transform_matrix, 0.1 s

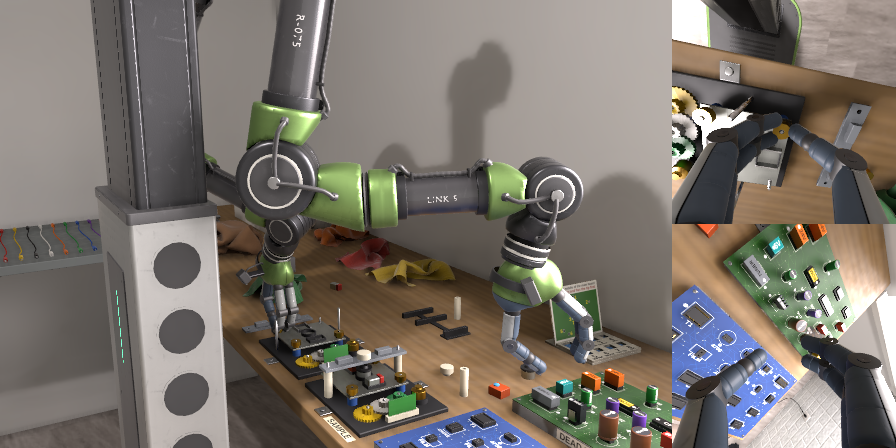R 328 -364 948, 36 -20 -91, 76 -51 41, 37, tips 0 -28 145, 12 27 146, -12 26 146. L 153 197 842, 0 0 -100, -9 100 0, 9, tips 0 14 144, 12 -11 146, -12 -13 146. Base. Camera -331 -967 1330, 46 86 -22, 88 -47 -2
right matrix: 0.544 0.760 0.355 0.328 0.838 -0.505 -0.204 -0.364 0.024 0.409 -0.912 0.948; gripper: 0.037; thumb: 0.000 -0.028 0.145; index: 0.012 0.027 0.146; middle: -0.012 0.026 0.146
left matrix: -0.996 -0.091 0.001 0.153 -0.091 0.996 -0.001 0.197 -0.001 -0.001 -1.000 0.842; gripper: 0.009; thumb: 0.000 0.014 0.144; index: 0.012 -0.011 0.146; middle: -0.012 -0.013 0.146
base: 0.000 0.000 0.000

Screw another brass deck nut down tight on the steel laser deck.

right matrix: 0.545 0.760 0.354 0.329 0.838 -0.506 -0.203 -0.364 0.024 0.408 -0.913 0.948; index: 0.012 0.027 0.147; middle: -0.012 0.027 0.146
left matrix: -0.988 -0.151 0.001 0.153 -0.151 0.988 -0.001 0.196 -0.001 -0.001 -1.000 0.843; gripper: 0.008; thumb: 0.000 0.015 0.144; index: 0.012 -0.012 0.146; middle: -0.012 -0.014 0.146
